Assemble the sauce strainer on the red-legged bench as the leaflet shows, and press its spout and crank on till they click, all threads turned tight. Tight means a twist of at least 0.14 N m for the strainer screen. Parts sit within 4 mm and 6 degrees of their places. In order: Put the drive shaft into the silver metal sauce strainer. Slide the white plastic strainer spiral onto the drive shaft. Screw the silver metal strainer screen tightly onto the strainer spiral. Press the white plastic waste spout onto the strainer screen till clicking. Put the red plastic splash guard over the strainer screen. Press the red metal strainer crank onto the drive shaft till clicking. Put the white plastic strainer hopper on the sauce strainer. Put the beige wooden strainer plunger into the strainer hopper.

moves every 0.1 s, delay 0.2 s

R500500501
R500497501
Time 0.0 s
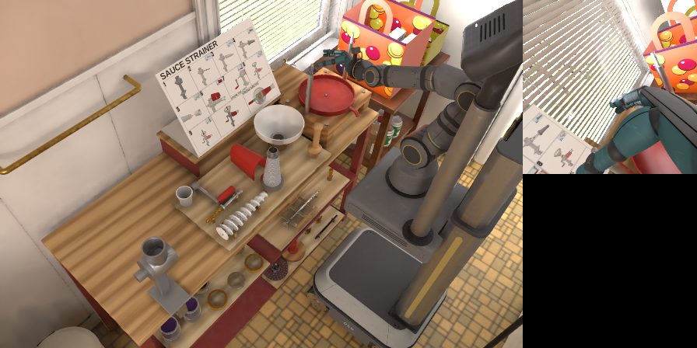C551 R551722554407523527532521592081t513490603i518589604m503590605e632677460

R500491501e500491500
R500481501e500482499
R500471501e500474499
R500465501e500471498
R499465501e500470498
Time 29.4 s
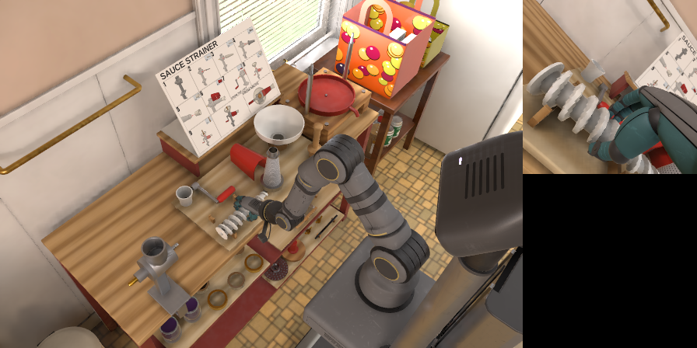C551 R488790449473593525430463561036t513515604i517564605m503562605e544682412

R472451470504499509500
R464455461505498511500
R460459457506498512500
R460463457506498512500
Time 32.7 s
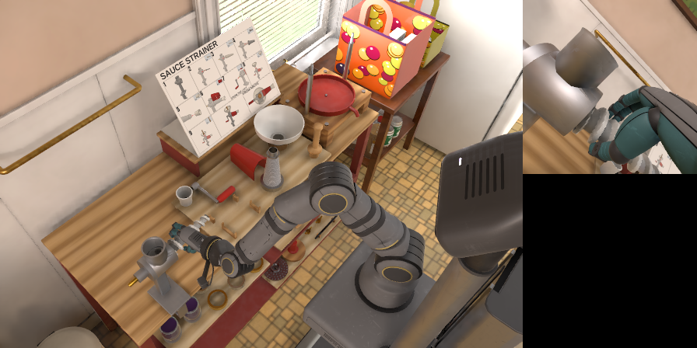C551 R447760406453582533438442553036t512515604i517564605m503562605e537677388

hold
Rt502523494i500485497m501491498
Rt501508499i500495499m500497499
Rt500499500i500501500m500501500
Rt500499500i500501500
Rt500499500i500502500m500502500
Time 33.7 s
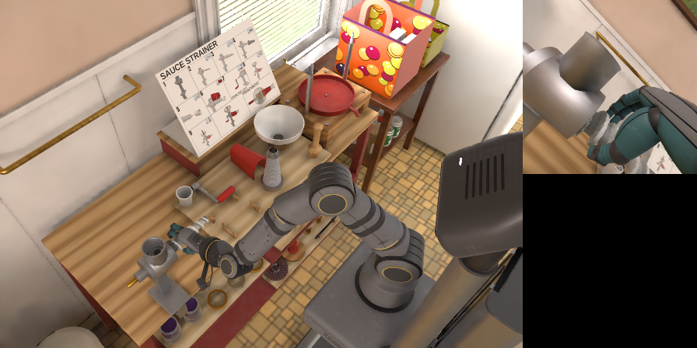C551 R447760405453582533438442553042t512511604i517566605m503565605e536677388

R501500501t501498500i501502500
hold
Rt500501500
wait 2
R506489497t500496500i500505500m500505500
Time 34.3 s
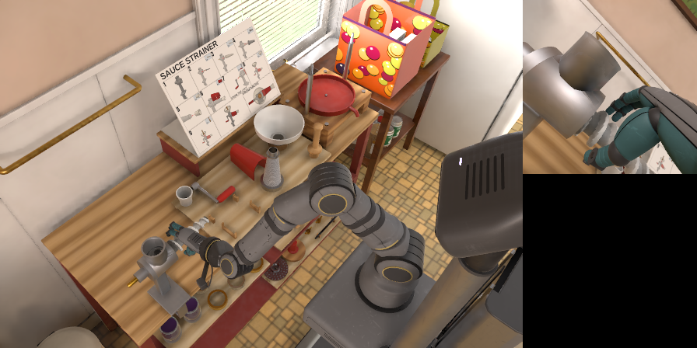C551 R447760405453582533437442553054t513506604i518573605m503572605e536677388

R514480496501500499500
R529475504504496495500i500504500
R542479518508492491500
R551488536512488487500
R555498548515486484500
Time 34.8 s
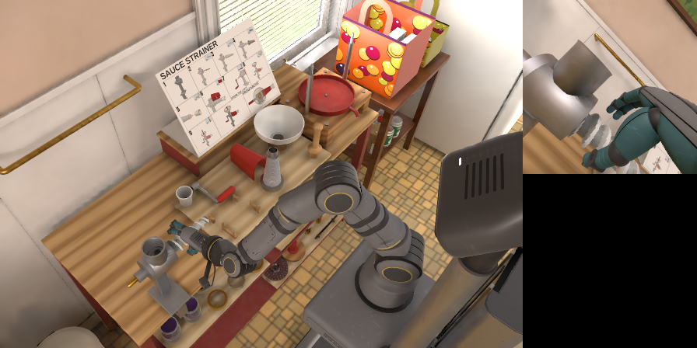C551 R450756404453582534437443552062t513502604i518577605m503577605e540673387

R557505555516484483500
R557509557517484482500
R557511558517483481500
R557511558517483481500
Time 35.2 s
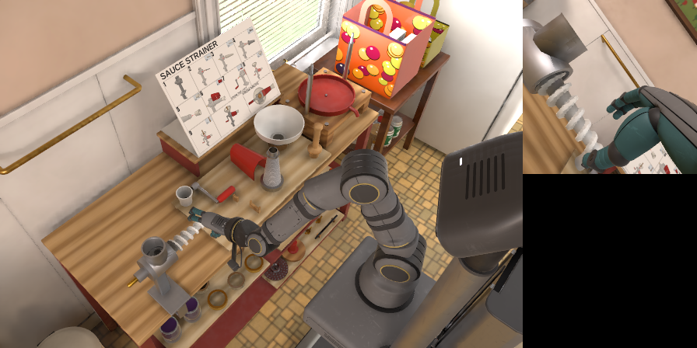C551 R465753416460583539423446535063t513502604i518577605m503577605e552666388

R557511558517483481500
R558511558517483481500
R557511558517484481500
R558512557517483481500
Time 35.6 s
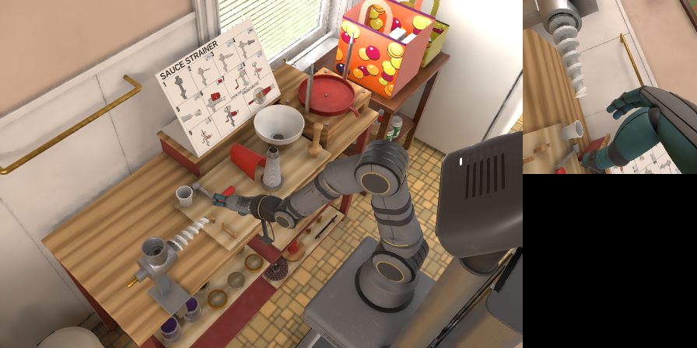C551 R481756433467582548410457512063t513502604i518577605m503577605e560663391

R557512557517483481500
R557512557517483481500
R556512558516483482500
R552514557515484483500
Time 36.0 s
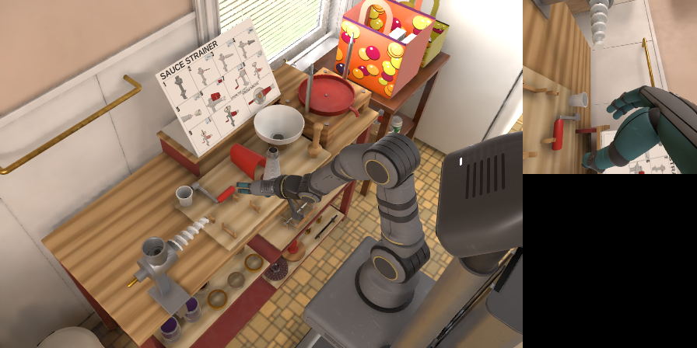C551 R498760450473578557404475490063t513502604i518577605m503577605e565663396

R538518551512488487500
R522521541508492491500
R509518527
hold
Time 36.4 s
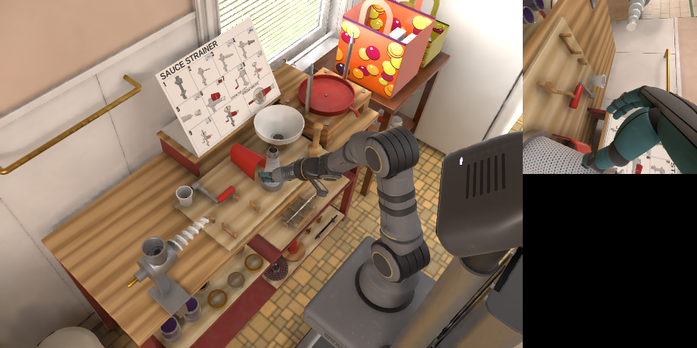C551 R513763467476572565404494471063t513502604i518577605m503577605e566666404

R501505507
hold
hold
hold
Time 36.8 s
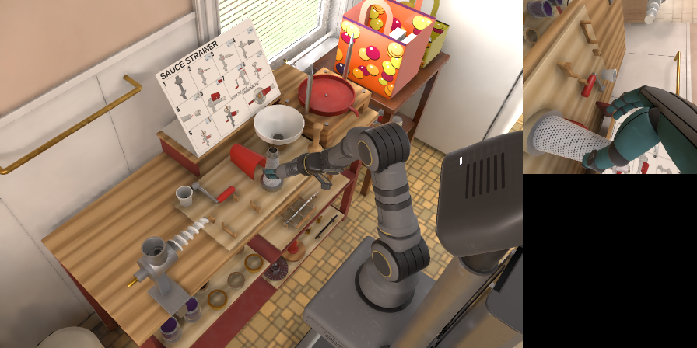C551 R516768474477571567405499468063t513502604i518577605m503577605e565669410

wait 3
R499500500
hold
hold
R500500500
hold
hold
R498505505
R496511510
R493520518
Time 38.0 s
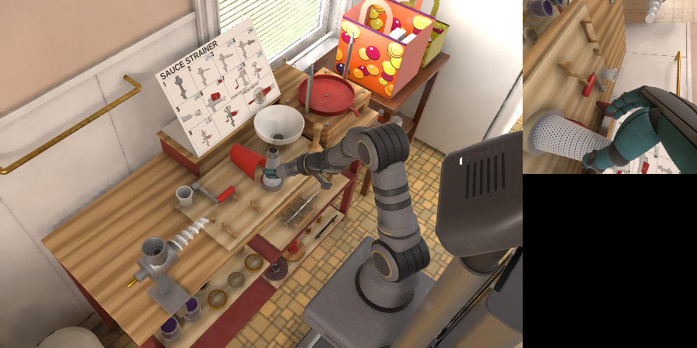C551 R516768474477571567405499468063t513502604i518577605m503577605e564669410

R491526524
R491528526
R491526525
R493522521e495522521
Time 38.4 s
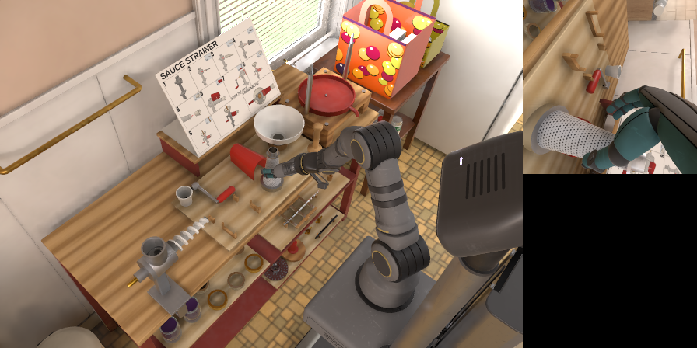C551 R514773479477571567405499468063t513502604i518577605m503577605e562673414

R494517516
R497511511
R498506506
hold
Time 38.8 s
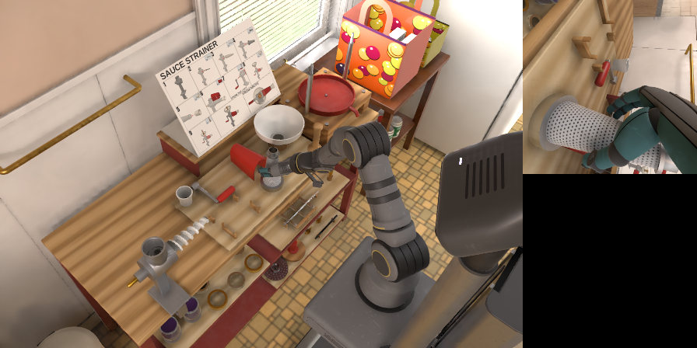C551 R511780485477571567405499468063t513502604i518577605m503577605e560680421

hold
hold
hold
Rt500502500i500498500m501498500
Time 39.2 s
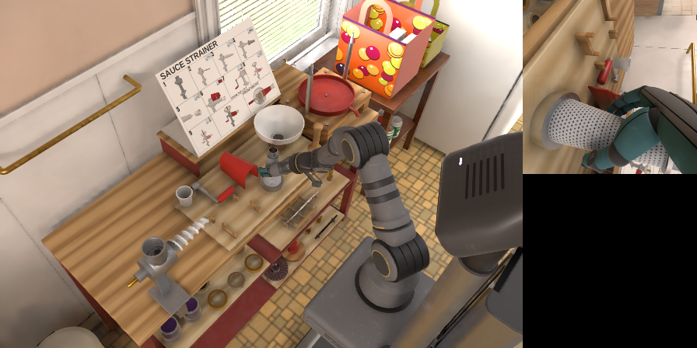C551 R511781486477571567405499468063t513502604i518577605m503577605e559682423

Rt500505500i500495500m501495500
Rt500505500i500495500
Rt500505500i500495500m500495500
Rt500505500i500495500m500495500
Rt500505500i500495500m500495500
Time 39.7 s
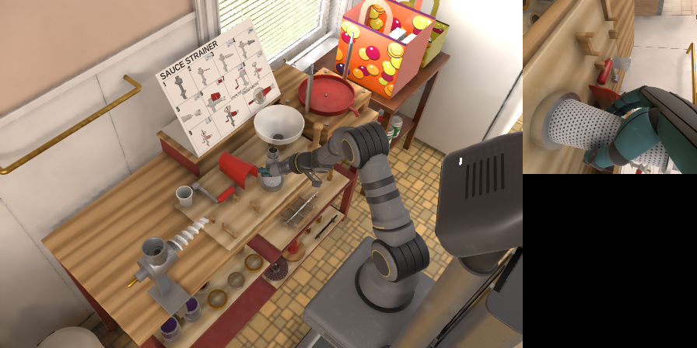C551 R511781486477571567405499468054t513506604i518573605m504573605e559682423

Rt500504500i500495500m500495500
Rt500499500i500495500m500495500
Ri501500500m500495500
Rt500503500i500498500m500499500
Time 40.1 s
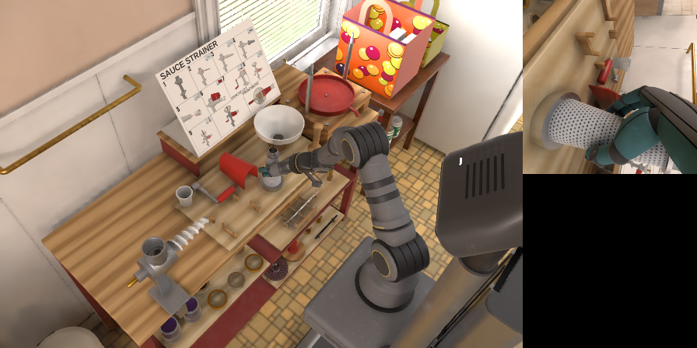C551 R511781486477571567405499468046t513509605i518568605m504567605e559682423

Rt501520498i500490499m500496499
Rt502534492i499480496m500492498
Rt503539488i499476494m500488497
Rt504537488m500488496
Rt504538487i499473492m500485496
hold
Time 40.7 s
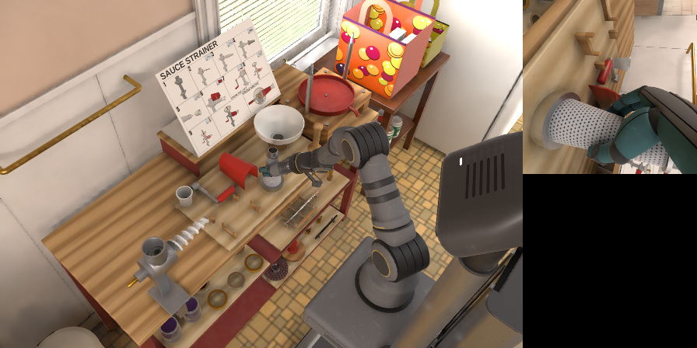C551 R511781486477571567405499468041t512512604i518567605m504565605e559682423

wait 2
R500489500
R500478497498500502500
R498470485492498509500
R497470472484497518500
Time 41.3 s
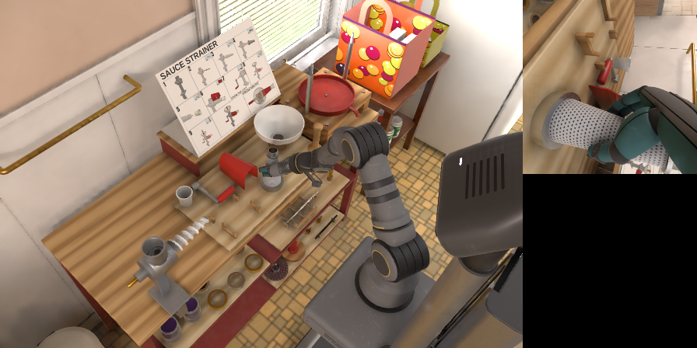C551 R511781486477571567405500468041t512512605i517566605m503565605e559682423

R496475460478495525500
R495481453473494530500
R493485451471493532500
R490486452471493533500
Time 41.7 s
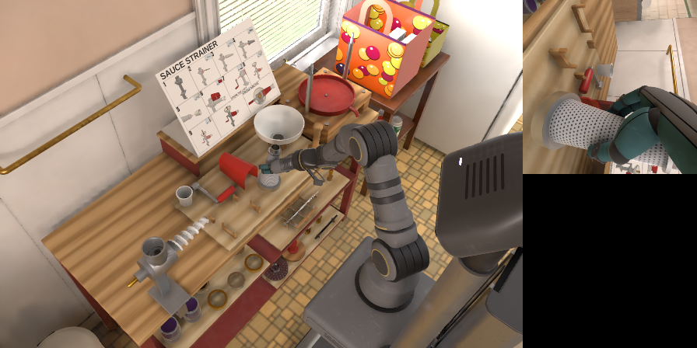C551 R510773480466574558407484467041t512512605i517566605m503565605e563677420

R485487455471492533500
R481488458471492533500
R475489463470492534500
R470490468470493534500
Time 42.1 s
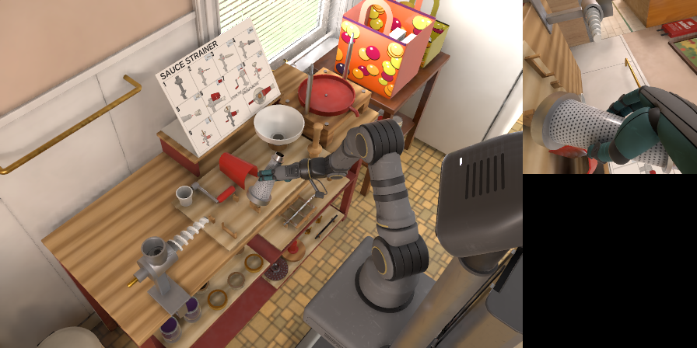C551 R507768465440572534420447471041t512512605i517566605m503565605e567679423

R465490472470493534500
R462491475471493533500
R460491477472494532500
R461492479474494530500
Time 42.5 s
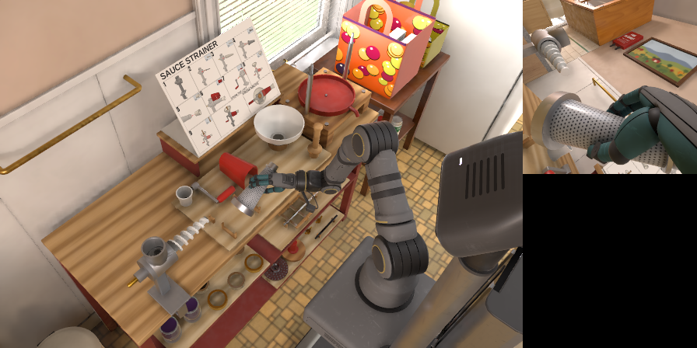C551 R498765454416554508445417487041t512512605i517566605m503565605e567689431

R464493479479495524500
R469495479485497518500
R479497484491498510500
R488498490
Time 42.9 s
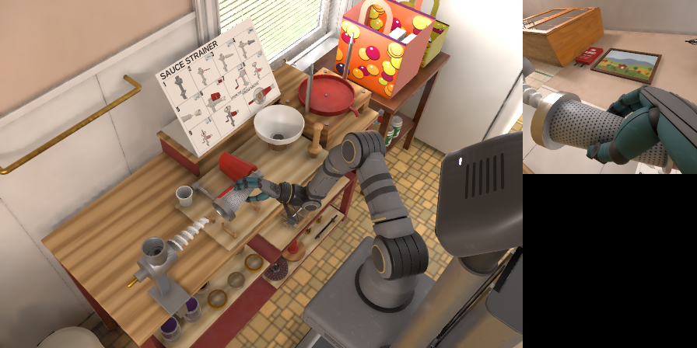C551 R486762446404526491474404509041t512512605i517566605m503564605e563703437

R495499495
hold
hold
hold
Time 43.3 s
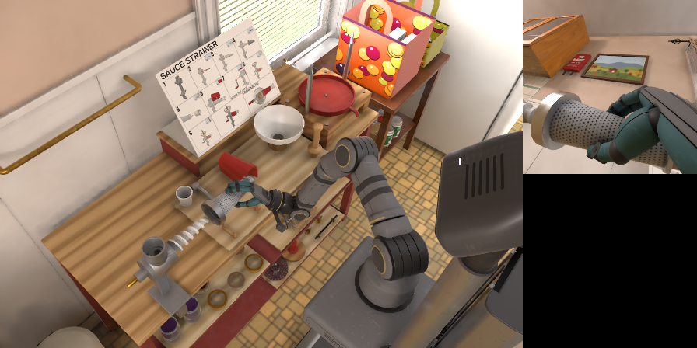C551 R480761442402516488482403516041t512512605i517566605m503564605e561707438

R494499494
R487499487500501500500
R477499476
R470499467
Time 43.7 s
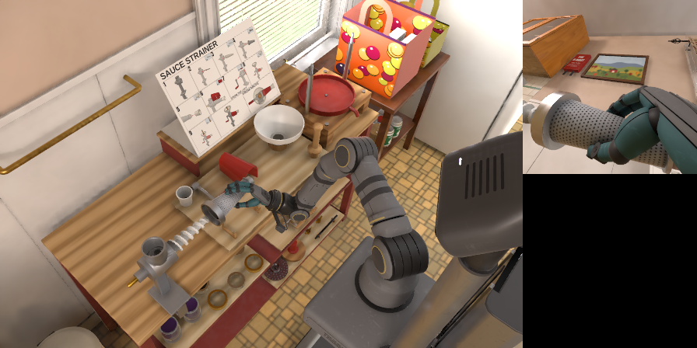C551 R480761442402516488482403516041t512512605i517566605m503564605e560708438

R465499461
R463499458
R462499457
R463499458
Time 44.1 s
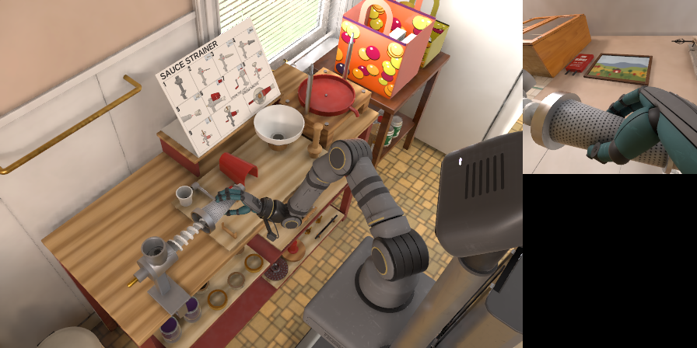C551 R472761434402516489482403516041t512512605i517566605m503564605e556708436

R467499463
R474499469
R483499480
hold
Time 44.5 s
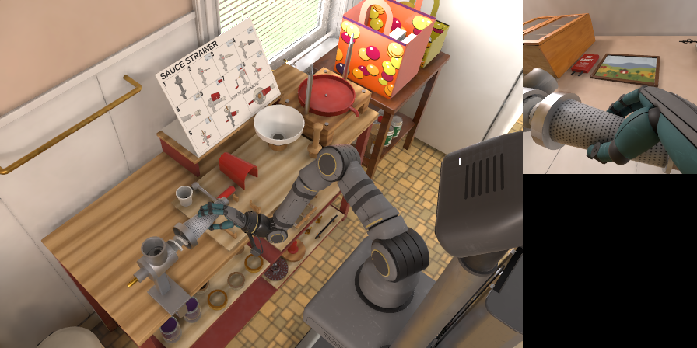C551 R461760421402516489482403516041t512512605i517566605m503564605e549711433

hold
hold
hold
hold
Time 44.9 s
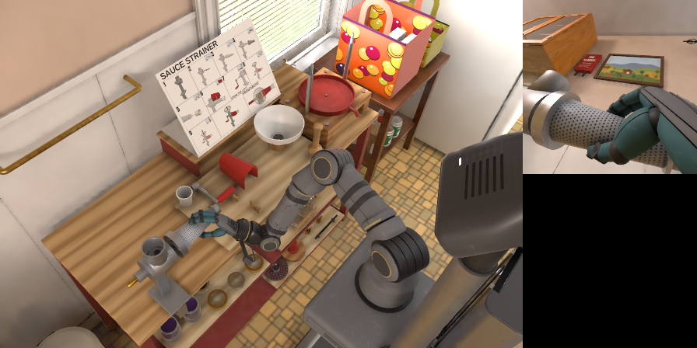C551 R457760416402516489482403516041t512512605i517566605m503564605e546712432

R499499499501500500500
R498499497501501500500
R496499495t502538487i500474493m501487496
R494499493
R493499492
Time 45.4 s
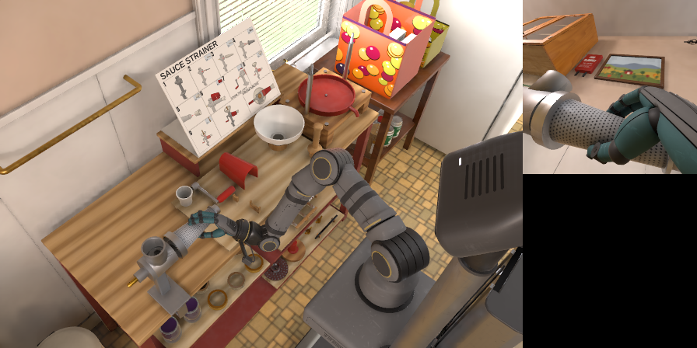C551 R456760416402517489482403516041t512512605i517566605m503564605e546712432

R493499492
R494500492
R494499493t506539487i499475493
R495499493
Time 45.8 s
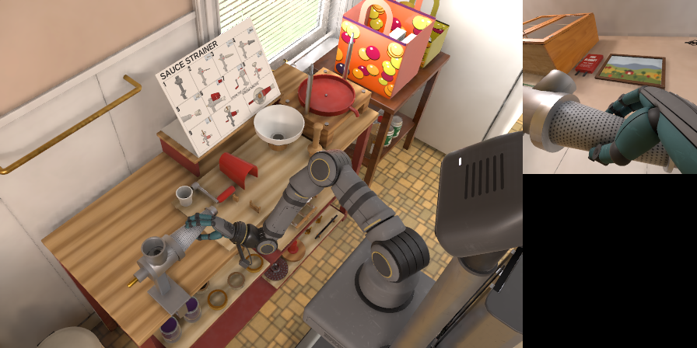C551 R455760414402517490482403516041t509511604i518565605m503564605e544712431

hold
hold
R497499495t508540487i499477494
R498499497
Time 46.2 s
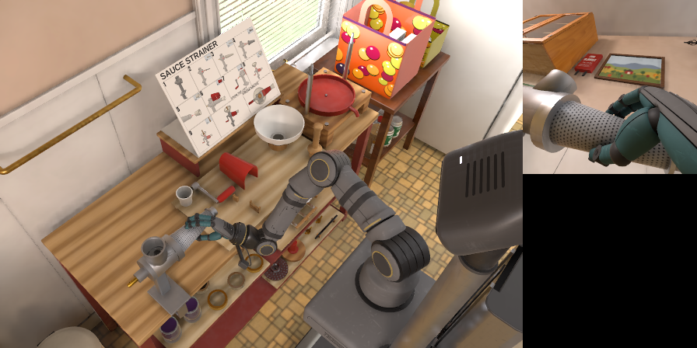C551 R454761414402516491482403516041t509510604i518564605m503564605e544713431

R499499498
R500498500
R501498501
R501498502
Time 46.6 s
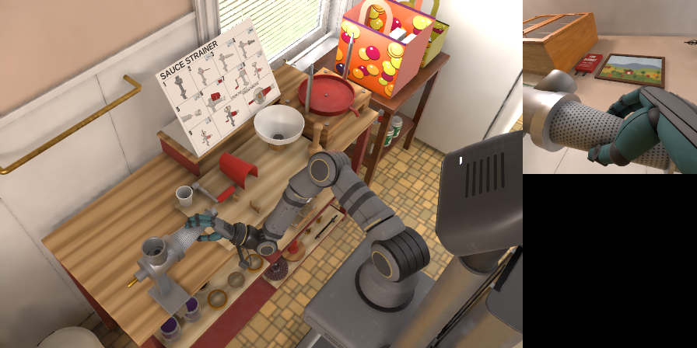C551 R455761414402516490482403516041t510510604i517565605m503563605e544713431

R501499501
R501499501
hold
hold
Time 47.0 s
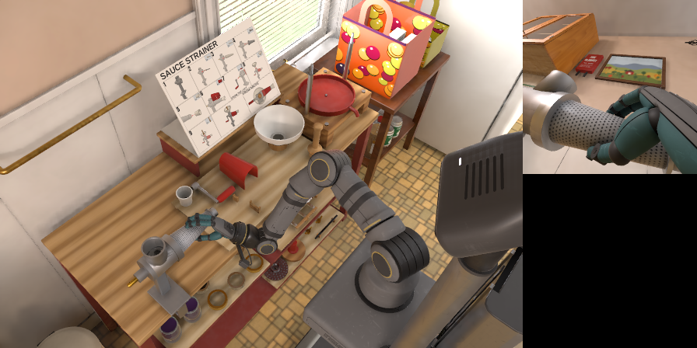C551 R455760414402517490482403516041t512511605i517565605m503564605e544712431

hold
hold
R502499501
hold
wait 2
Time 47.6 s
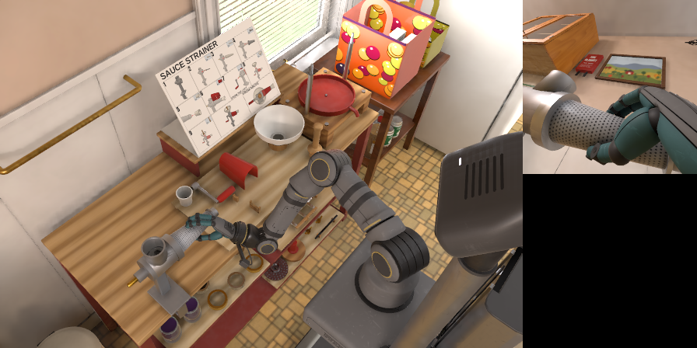C551 R455760414402517490482403516041t512511605i517565605m503563605e544712431

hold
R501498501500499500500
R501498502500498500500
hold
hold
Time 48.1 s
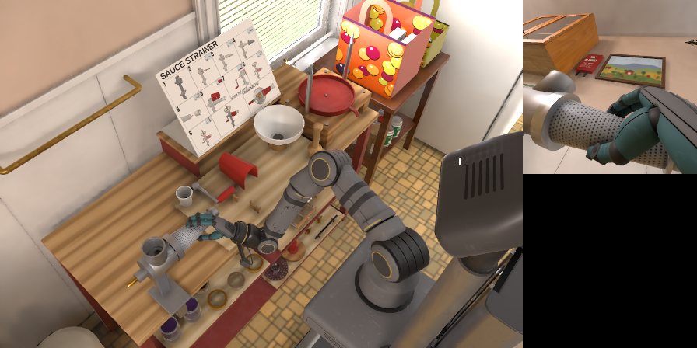C551 R455760414402517490482403516041t513511605i517565605m503563605e545712431

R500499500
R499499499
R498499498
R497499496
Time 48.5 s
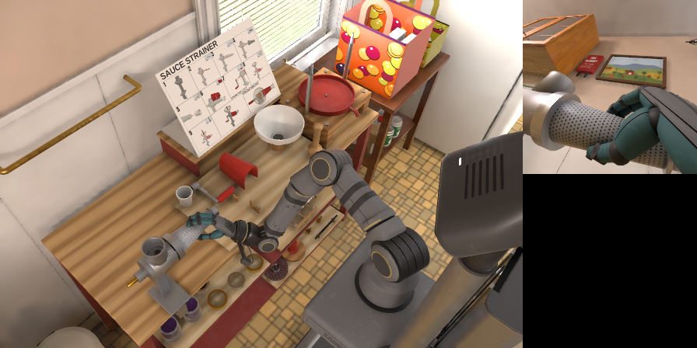C551 R455760415402517488482403515041t513511605i517565605m503563605e545712431

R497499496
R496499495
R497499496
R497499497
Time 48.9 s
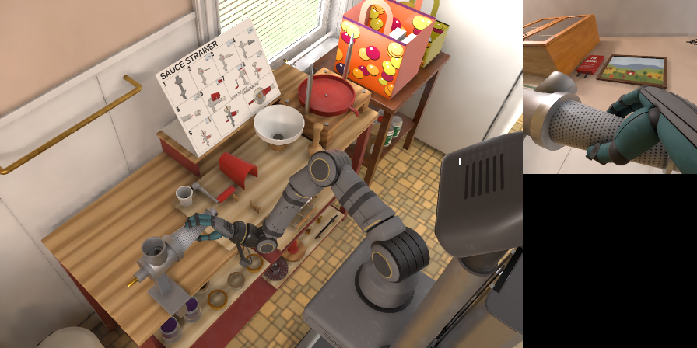C551 R455760414402517488482403515041t513511605i517565605m503563605e544712431

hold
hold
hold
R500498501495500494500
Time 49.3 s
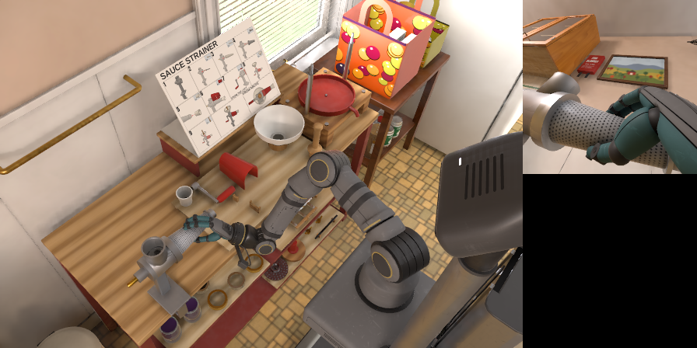C551 R454760413402517488481403515041t513511605i517565605m503563605e544712430

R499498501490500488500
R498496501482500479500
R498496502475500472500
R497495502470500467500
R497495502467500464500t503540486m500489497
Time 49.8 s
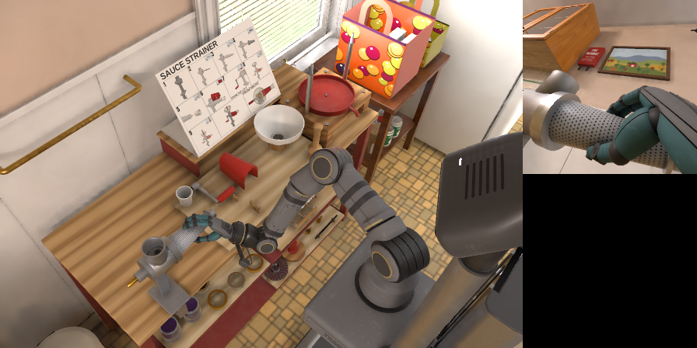C551 R454760413404525487473406522041t513510605i517565605m503563605e545708431

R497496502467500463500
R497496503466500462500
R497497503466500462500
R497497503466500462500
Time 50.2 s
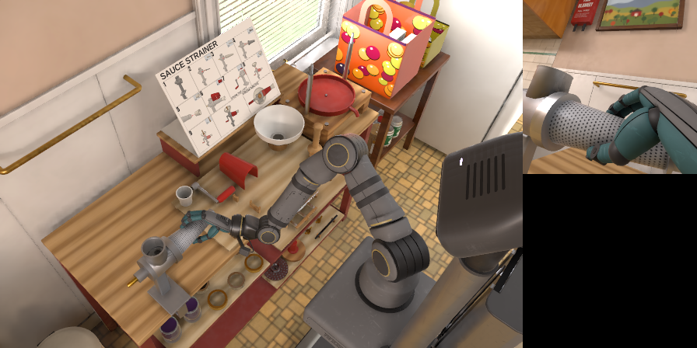C551 R453760413417550475444432547041t512510605i517565605m503563605e552694428

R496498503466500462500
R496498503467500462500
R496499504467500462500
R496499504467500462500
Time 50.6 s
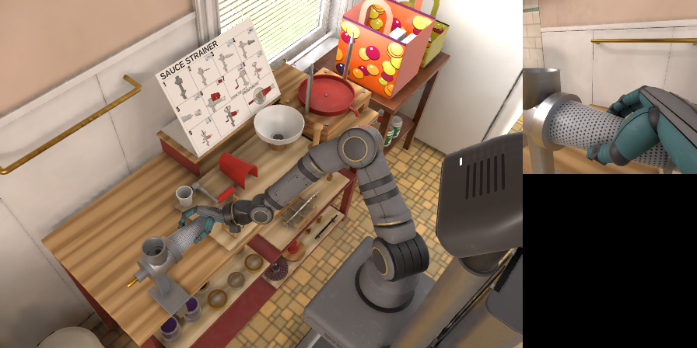C551 R453760413440565454426476563041t512511604i517565605m503563605e558684424

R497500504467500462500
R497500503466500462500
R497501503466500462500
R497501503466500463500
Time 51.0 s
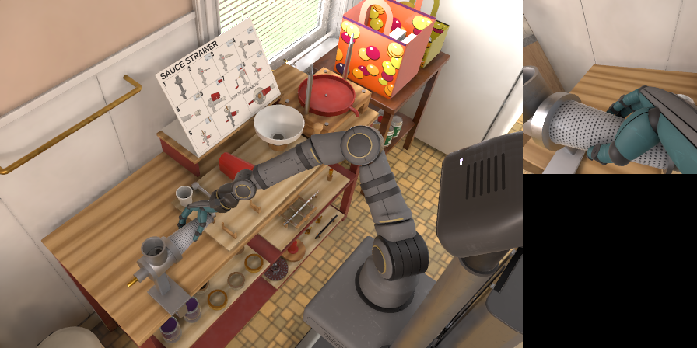C551 R453760413465565432427526563041t512511604i517565605m503564605e559689428

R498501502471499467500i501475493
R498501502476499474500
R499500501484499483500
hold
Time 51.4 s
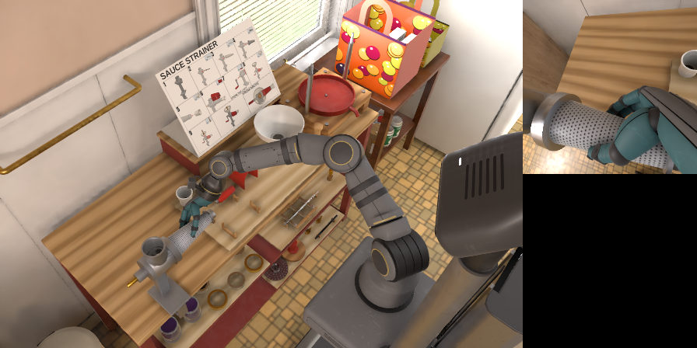C551 R452760413487548413446570547041t511511604i517565605m503564605e549699429

hold
hold
hold
hold
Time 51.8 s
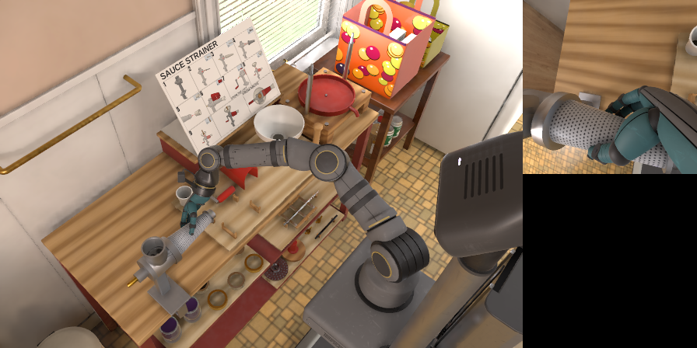C551 R452760413494538408457583537041t512512604i519566605m503564605e543704428

Rt503530492i499480495m501490497
Rt501511499i499493499m500497499
Rt500499500i500501500m500501500
Rt500499500m500501500
Rt500498500i501501500m500501500
Rt500498500i501501500m500501500
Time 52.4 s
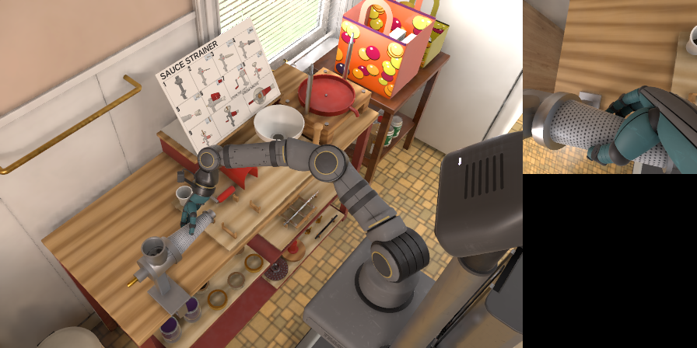C551 R452760413494537407457583536045t511510604i518568605m503566605e543704428

R500500500500500500500t501494499i500505500m500505500
Rt501492500i500510500m501511500
Rt501495500i499508500m501509500
R501500501i499503500m501503500
R501499501501500501500t500501500i499498500
